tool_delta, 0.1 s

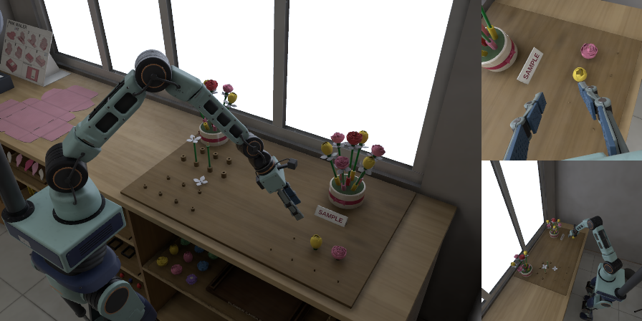R 146 1001 1090, 52 86 -3, 2 -5 -100, 64. Base. Camera 1152, -2 60 80, 100 3 0

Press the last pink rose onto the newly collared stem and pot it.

R523538529500505505500 B500500500
